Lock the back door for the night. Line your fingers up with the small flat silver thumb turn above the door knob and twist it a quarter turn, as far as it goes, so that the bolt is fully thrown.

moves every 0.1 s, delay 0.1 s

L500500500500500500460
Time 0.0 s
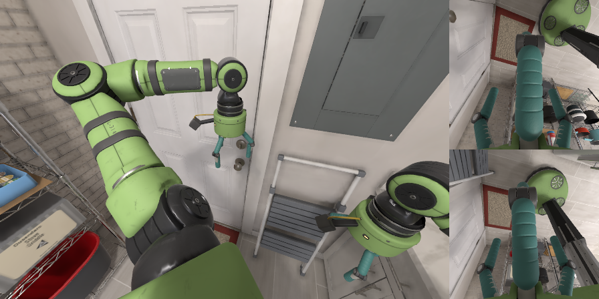C537 R570598286500600500544500410102e593550221 L503573342500600500544500410102e434521330

L501501502501500499460
L502503505503499498460
L504508511507497495469
L507513518512494491500
L510519527516492488500
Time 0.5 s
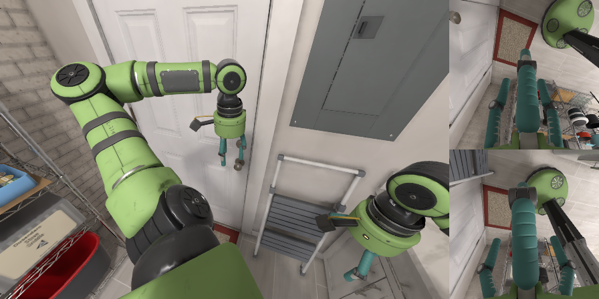C537 R570598286500600500544500410102e593550221 L503574344503600504545502411056e433521329

L513523535519491486500
L515526541519491485500
L516527545520491485500
L516527547519491485500
L515527547519490485500
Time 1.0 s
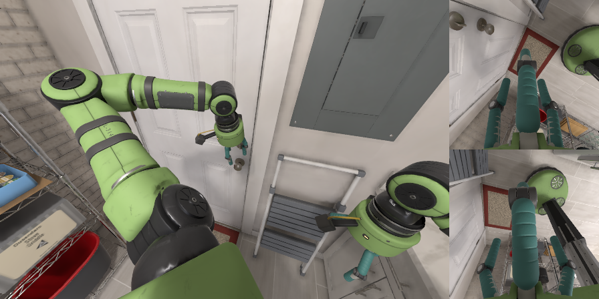C537 R570598286500600500544500410102e593550221 L509584359519594530557514419056e430523327

L514527546519490485500
L513527546519490485500
L512527546518489485500
L511528546517489484500
L510529546517488484500
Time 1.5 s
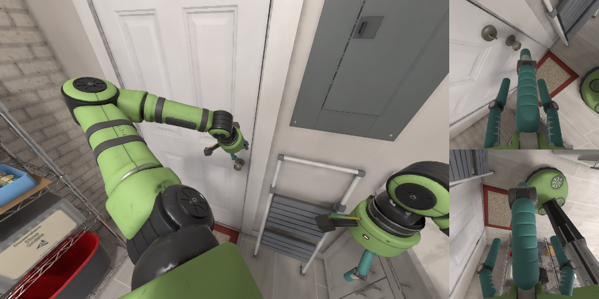C537 R570598286500600500544500410102e593550221 L514594377530578555571520433056e431527331

L509530545517487484500
L507531544517487484500
L506532542517488484500
L504535540518489484500
L502537538519491484500
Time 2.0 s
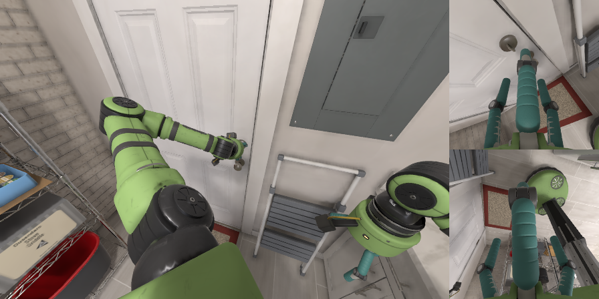C537 R570598286500600500544500410102e593550221 L517606394534557575585516450056e436540339

L500539536520492484500
L499540534520493484500
L499539531520494484500
L499537528520495484500
L500529525520497485500
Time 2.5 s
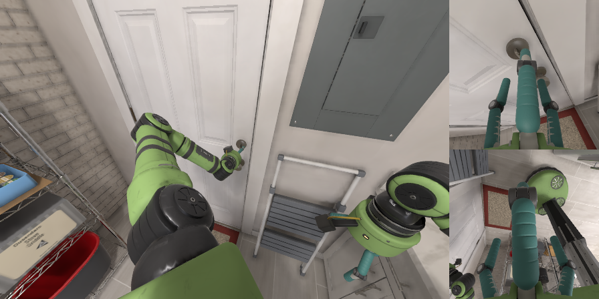C537 R570598286500600500544500410102e593550221 L517621408534528590592508462056e447554348

L502521523518497486500
L503512519515498489500
L504505514511498492500
L502501508507499495500
L501500504
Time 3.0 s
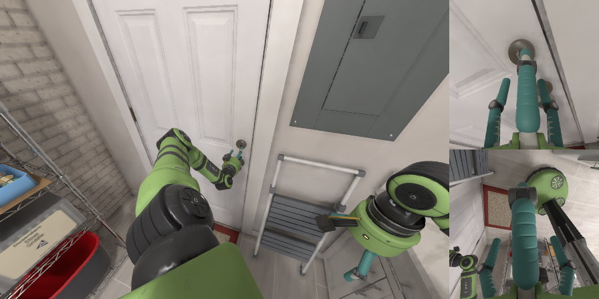C537 R570598286500600500544500410102e593550220 L518628416534503594594501466056e460569351

hold
hold
L500500500
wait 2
L502500506
L505499515
L509499524
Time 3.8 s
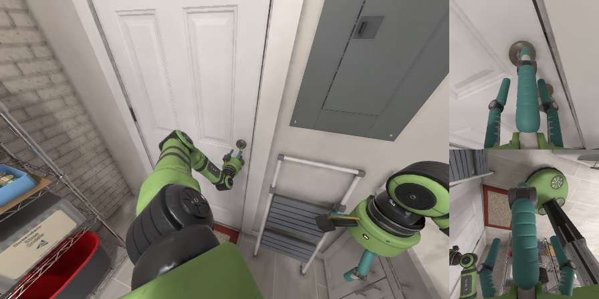C537 R570598286500600500544500410102e593550221 L518628417534500594594500466056e461570351

L511499529
L511500528
L509499523
L506499515
hold
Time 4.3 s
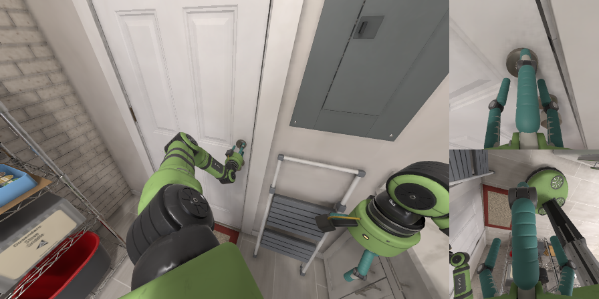C537 R570598286500600500544500410102e593550221 L522628427534500594594500466056e465573351

hold
hold
hold
L500501500500500500460
L500500500500500500460
L500500500500500500460
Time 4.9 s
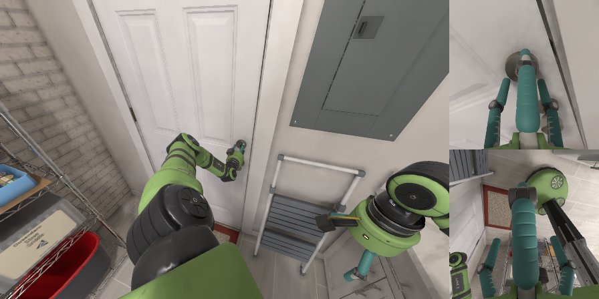C537 R570598286500600500544500410102e593550221 L523628429534500594594500466053e466573351

L500500500500500500465
L500500500
hold
L500500500501500502500
L500500500503500508500
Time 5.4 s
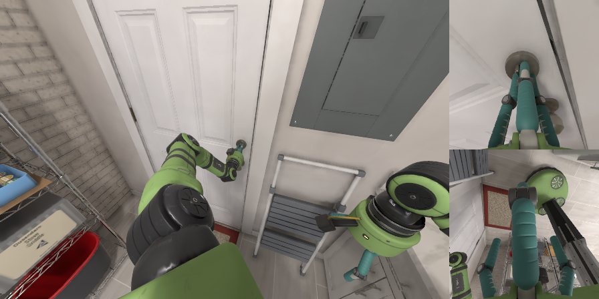C537 R570598286500600500544500410102e593550221 L522628429533500594594500467015e466574351

L500501500507500517500
L500501500512500534500
L500502500518500550500e507498502
L500502500522500562500
L500502500524500567500
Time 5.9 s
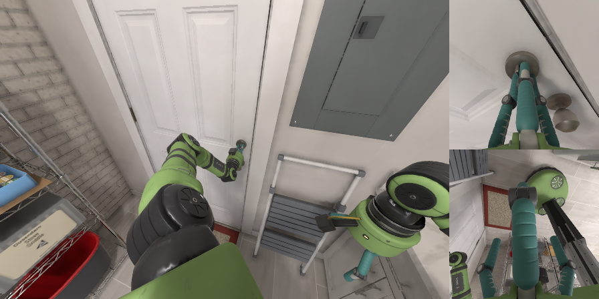C537 R570598286500600500544500410102e593550221 L522628429533500594590531468015e467573351

L499502500525501569500
L499502500524501567500
L499501500521501559500
L499501500517501548500
L500501500512501535500
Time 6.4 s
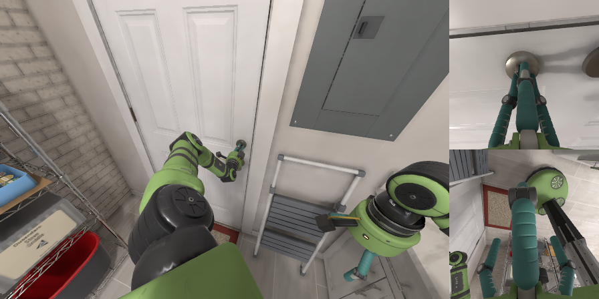C537 R570598286500600500544500410102e593550221 L522629429533500594529595490014e469573352

L500501500509501524500
L501501500506501517500
L501501500504501512500
L500500500500500500500
hold
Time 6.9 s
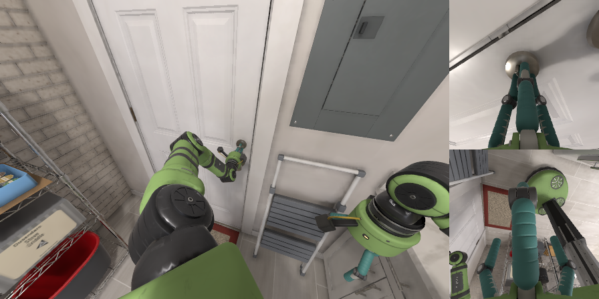C537 R570598286500600500544500410102e593550221 L522629429533500594497600501015e469572352

hold
hold
hold
L500500500500500500540
L500500499500500500540
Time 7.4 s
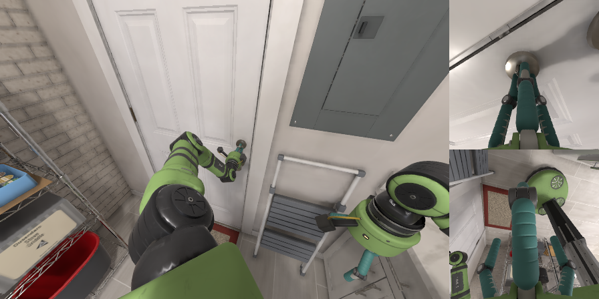C537 R570598286500600500544500410102e593550221 L522629429533500594499600501017e469572352

L499500497500500500540
L497500492500500500540
L494500485500500500540
L490500471500500500540
L485500457500500500540
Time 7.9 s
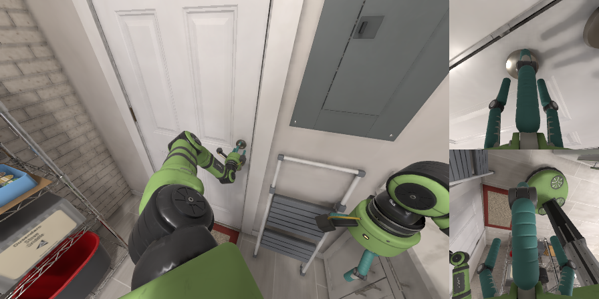C537 R570598286500600500544500410102e593550221 L521629426533500594499600500060e468572352

L481500446500500500533
L479500441
L481499447
L484499457
L490500473
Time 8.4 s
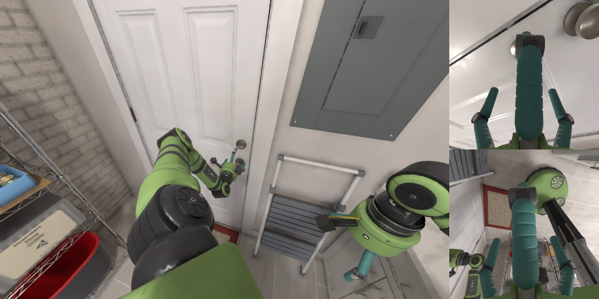C537 R570598286500600500544500410102e593550221 L514629406533500594499600500102e460568351

L495500486
hold
hold
hold
hold
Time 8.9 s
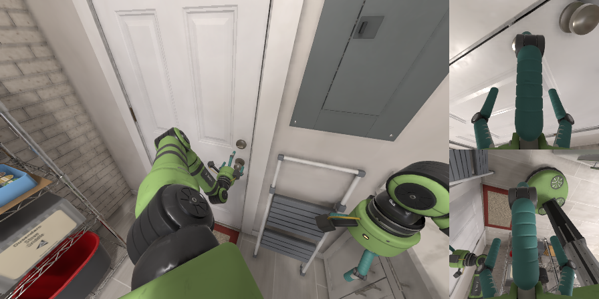C537 R570598286500600500544500410102e593550221 L512629401533500594499600500102e458568351

hold
hold
hold
hold
hold
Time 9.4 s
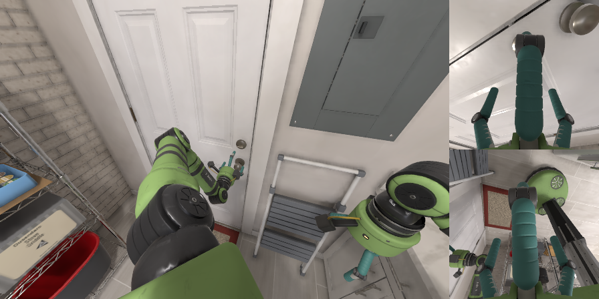C537 R570598286500600500544500410102e593550221 L512629401533500594499600500102e458568351

done
